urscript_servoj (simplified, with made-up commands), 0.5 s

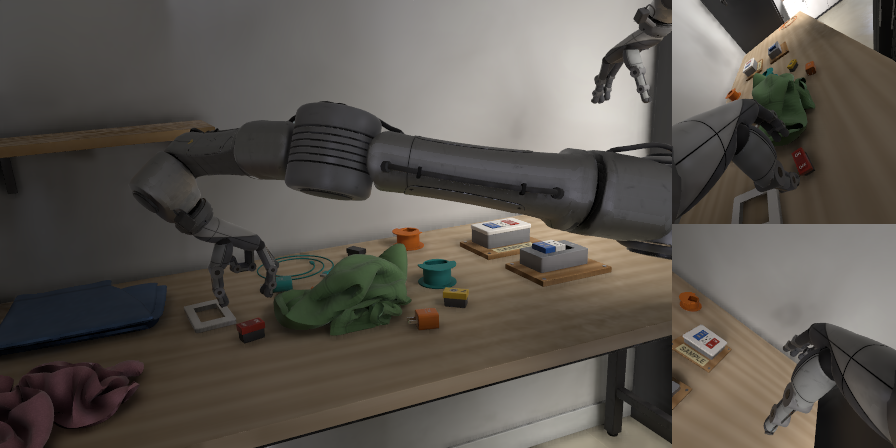R joints 90 68 -40 92 -101 101 -139, 606 -242 343, 0 0 -100, 100 0 0, 104, tips 9 -10 133, 25 112 135, 7 113 135, -11 113 131. L joints 85 87 -96 53 148 -91 -99, 546 646 85, 0 0 -100, -19 98 0, 60, tips 12 -13 134, 25 -89 135, 7 -89 135, -11 -43 71. Torso joints 574. Base. Camera -336 789 427, 91 -33 -25, -36 -93 -7
right: servoj([1.5661, 1.1904, -0.6996, 1.6109, -1.7658, 1.7619, -2.4298])
right: rq_move(0)
right: set_thumb([0.009, -0.010, 0.133])
right: set_index([0.025, 0.112, 0.135])
right: set_middle([0.007, 0.113, 0.135])
right: set_ring([-0.011, 0.113, 0.131])
left: servoj([1.4798, 1.5104, -1.6795, 0.9229, 2.5856, -1.5889, -1.7345])
left: rq_move(108)
left: set_thumb([0.012, -0.013, 0.134])
left: set_index([0.025, -0.089, 0.135])
left: set_middle([0.007, -0.089, 0.135])
left: set_ring([-0.011, -0.043, 0.071])
set_torso([0.574])
set_base([0.000, 0.000, 0.0000])

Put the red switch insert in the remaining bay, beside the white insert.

left: servoj([1.4024, 1.5070, -1.6642, 0.9621, 2.6025, -1.5095, -1.7609])
left: rq_move(127)
left: set_thumb([0.013, -0.016, 0.134])
left: set_index([0.025, -0.086, 0.135])
left: set_middle([0.007, -0.086, 0.135])
left: set_ring([-0.011, -0.043, 0.072])
